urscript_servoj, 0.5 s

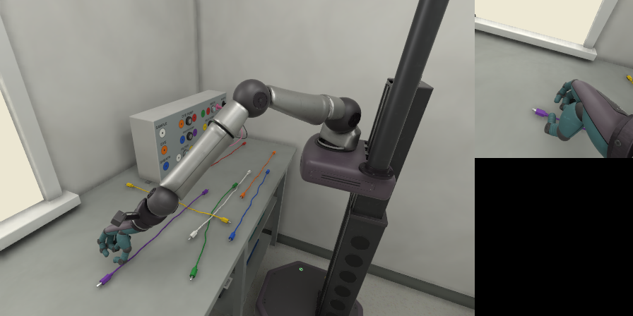R joints -48 78 8 55 99 -23 -49, 556 568 893, 4 43 -90, 100 -8 0, 13, tips 17 27 107, 17 67 108, 6 43 74, -10 40 66, -21 39 59. Torso joints 818. Base. Camera 74 862 1455, 34 -82 -45, -92 -40 4
servoj([-0.8335, 1.3529, 0.1477, 0.9598, 1.7321, -0.4055, -0.8623])
rq_move(221)
set_thumb([0.017, 0.027, 0.107])
set_index([0.017, 0.067, 0.108])
set_middle([0.006, 0.043, 0.074])
set_ring([-0.010, 0.040, 0.066])
set_little([-0.021, 0.039, 0.059])
set_torso([0.818])
set_base([0.000, 0.000, 0.0000])

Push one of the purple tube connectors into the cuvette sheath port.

servoj([-0.8369, 1.3975, 0.1568, 0.9076, 1.7296, -0.4147, -0.8646])
set_thumb([0.017, 0.027, 0.106])
set_ring([-0.010, 0.040, 0.067])
set_base([0.000, 0.000, 0.0005])
